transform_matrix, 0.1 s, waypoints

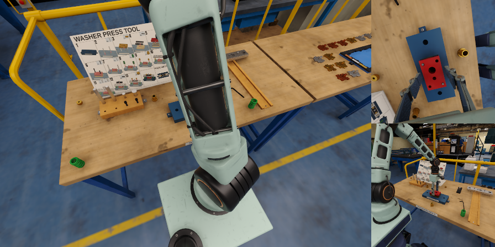R 428 -98 76, 1 0 -100, -100 0 -1, 70. Base. Camera -15 111 624, 50 -18 -85, -34 -94 0
matrix: 0.004 -1.000 0.007 0.428 -1.000 -0.004 -0.001 -0.098 0.001 -0.007 -1.000 0.076; gripper: 0.070
base: 0.000 0.000 0.000

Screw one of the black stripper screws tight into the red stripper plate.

matrix: 0.005 -1.000 0.012 0.428 -1.000 -0.005 -0.004 -0.098 0.004 -0.012 -1.000 0.086
